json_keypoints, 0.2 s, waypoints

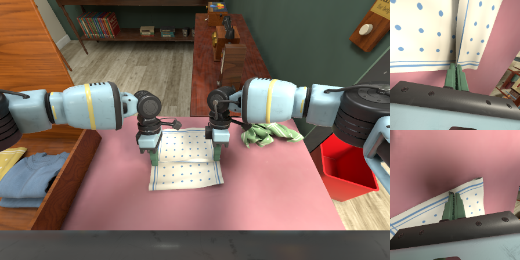R 459 -77 31, -42 2 -91, -91 0 42, 2. L 440 139 30, -41 -1 -91, -91 0 41, 2. Base. Head 0 52. Camera 184 0 536, 62 0 -79, 0 -100 0
{"right": {"points": [509.8, -79.1, 139.5, 468.6, -77.0, 26.3, 449.1, -76.9, 35.4]}, "left": {"points": [489.4, 139.6, 139.1, 429.6, 138.7, 34.4, 450.0, 138.7, 25.2]}, "base": [0.0, 0.0, 0.000], "head": [0.000, 0.908]}

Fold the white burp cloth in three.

{"right": {"points": [504.4, -78.1, 143.3, 477.1, -77.0, 24.9, 441.4, -76.7, 39.4]}, "left": {"points": [484.0, 139.6, 143.8, 422.4, 138.7, 39.0, 458.1, 138.7, 25.1]}, "base": [-0.1, -0.1, 0.001]}
